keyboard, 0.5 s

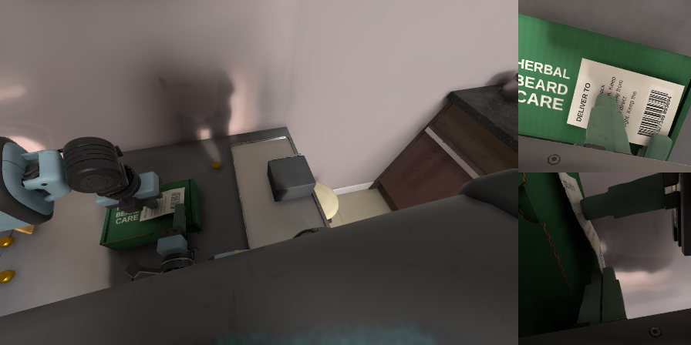R -204 467 203, -21 7 98, -1 -100 7, 0. L -278 461 217, -3 99 13, 97 0 25, 0. Base. Head -14 56. Camera 1354, 0 83 57, 100 0 0

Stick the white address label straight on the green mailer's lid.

L> f11
